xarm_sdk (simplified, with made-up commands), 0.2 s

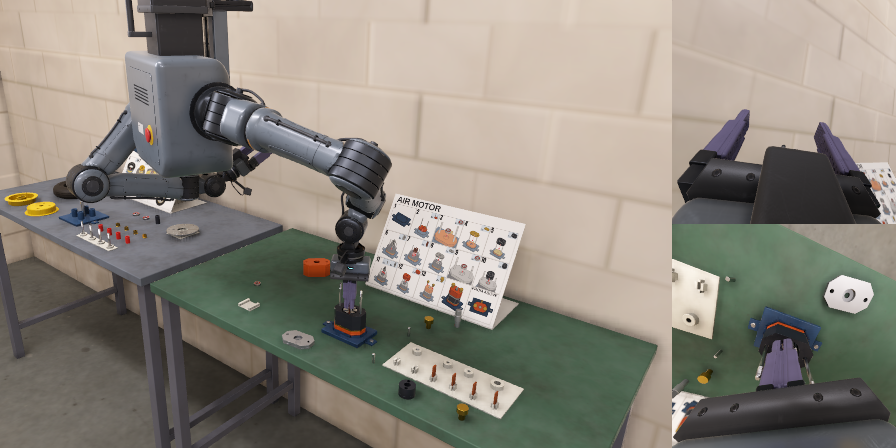R 300 -335 955, 0 0 -100, -78 63 0, 2. L 328 233 1246, 86 0 51, 0 -100 0, 94. Base. Camera -401 -1396 1640, 49 80 -35, 85 -52 2
right.set_servo_cartesian([300.2, -335.5, 955.1, -179.8, 0.2, -128.9])
right.set_gripper_position(22)
left.set_servo_cartesian([328.2, 232.6, 1246.1, -0.2, -59.2, -179.7])
left.set_gripper_position(850)
base.move(0.0, 0.0, 0.0)

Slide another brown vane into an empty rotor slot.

right.set_servo_cartesian([300.2, -335.5, 950.1, -179.7, 0.2, -128.9])
right.set_gripper_position(4)
left.set_servo_cartesian([328.2, 232.6, 1246.1, -0.2, -59.2, -179.6])
base.move(0.1, 0.0, 0.0)
